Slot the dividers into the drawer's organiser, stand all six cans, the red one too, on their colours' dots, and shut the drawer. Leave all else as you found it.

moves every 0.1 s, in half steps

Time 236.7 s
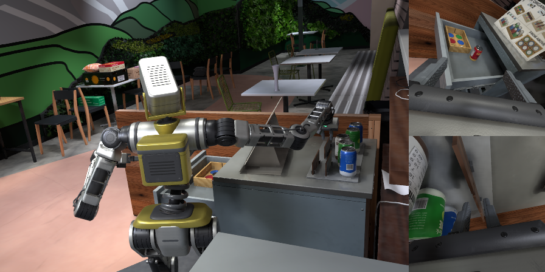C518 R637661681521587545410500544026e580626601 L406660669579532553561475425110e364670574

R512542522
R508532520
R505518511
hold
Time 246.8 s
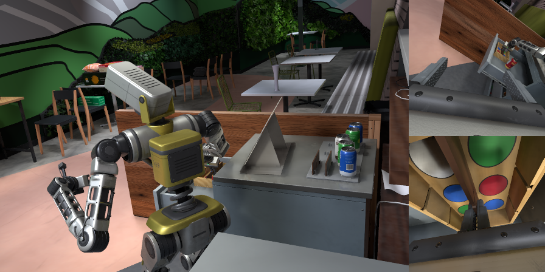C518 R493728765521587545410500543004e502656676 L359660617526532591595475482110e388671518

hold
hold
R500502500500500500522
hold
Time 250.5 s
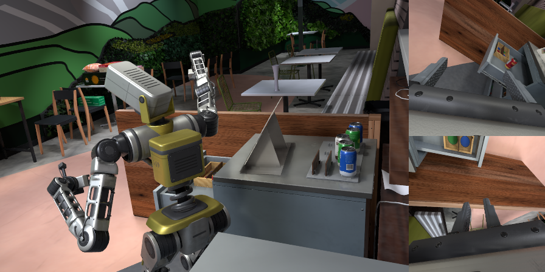C518 R483601776501590543400500502026e492589692 L359660617526532591595475482110e388670518

B500500498
B500500491
B500500481
B500500471
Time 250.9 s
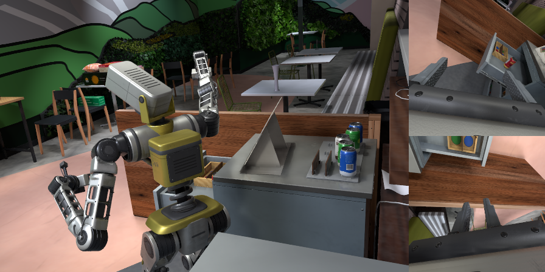C518 R491601775502590543400500505026e495589691 L360660621529532590594475478110e386670519

R503502499 L502500501 B500500461
B500500452
R503500499 B500500444
B500500438
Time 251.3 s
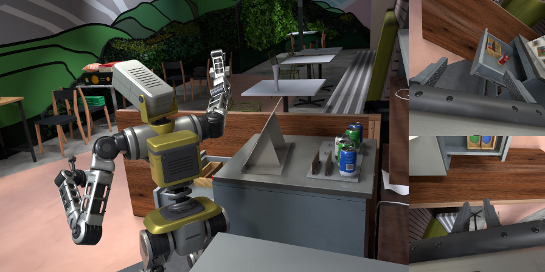C518 R520601767509590542402500520026e510590684 L368660634542532585590475465110e379670529

R503498499 B500500432
L502500501 B500500426
B500500422
B500500420
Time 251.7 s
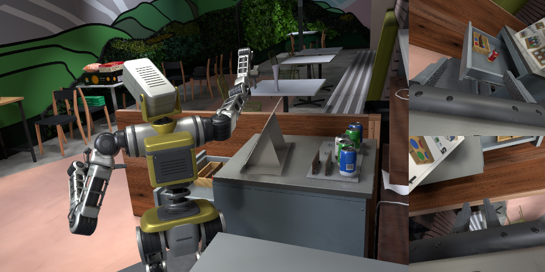C518 R561601747518590539409500541026e532589669 L382660652560532573580475446110e370670546

B500500419
B500500418
B500500419
B500500422
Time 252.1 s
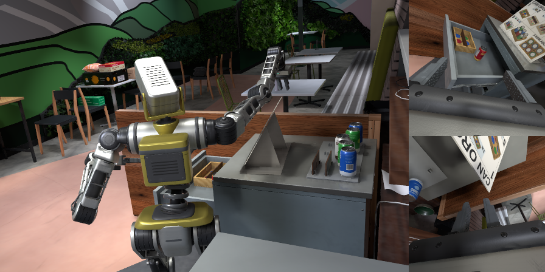C518 R598601717527590534421500562026e552589648 L402660667576532557565475428110e365670567

B500500426
B500500430
B500500436
B500500444
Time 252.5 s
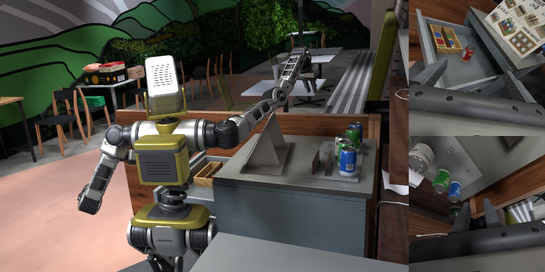C518 R623601685533590528436500576026e564589625 L421660675586532540549475416110e364670586

R499500502 L497500501 B500500452
B500500460
R499500502 B500500469
B500500479
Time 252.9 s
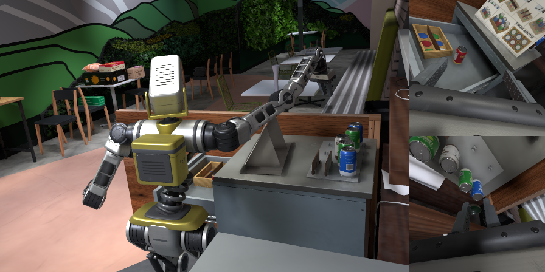C518 R634601665536590524444500583026e569589611 L432660678590533530539475412110e366670597

R498500503 B500500490
L498500499
hold
hold
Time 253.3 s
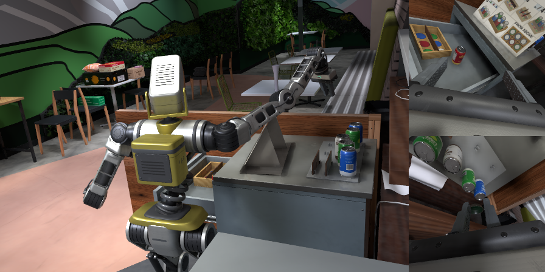C518 R634601664536590523445500584026e569589610 L433660678590532530538475411110e366670598

hold
R494516501501494498500
R484534502502488497500
R479558498502482497500
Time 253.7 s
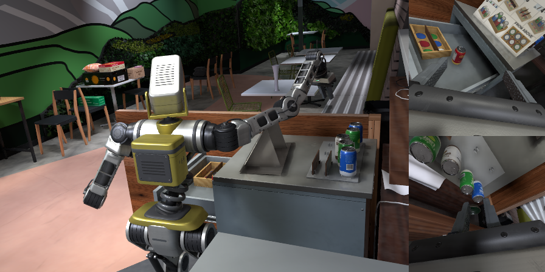C518 R632605664536589526440500580026e572597608 L433660678590532530538475411110e366670598

R472574496502478497500
R467584488499474502500
R466588482494470506500
R468590479490468508500
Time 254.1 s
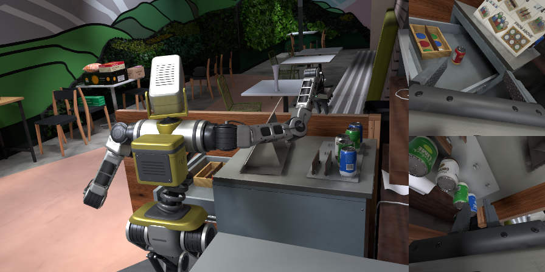C518 R625623662529590531426501567026e577616599 L433660678590532530538475411110e366670598

R469592477490468508500
R470588470489468509500
R468584464489470509500
R468574455489474509500e507534440
